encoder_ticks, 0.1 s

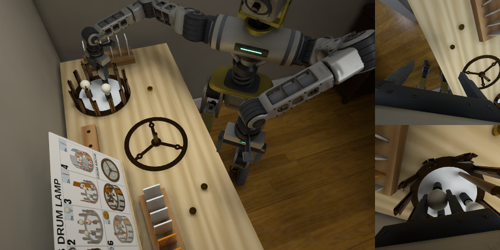R joints 107 126 -112 91 -100 82 -15, 129 -641 87, 0 0 -100, 29 96 0, 43. L joints 132 8 -135 93 -42 61 -126, 441 49 247, 0 0 -100, 0 -100 0, 110. Torso joints 459. Base. Camera 886 0 969, -56 -15 -81, -31 95 4
3262,3484,773,3089,909,2982,1877,43,3555,2141,513,3106,1565,2740,616,110,459,0,0,2048

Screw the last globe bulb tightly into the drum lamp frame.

3288,3488,768,3084,895,2997,2185,33,3555,2140,514,3105,1565,2741,616,110,459,0,0,2048
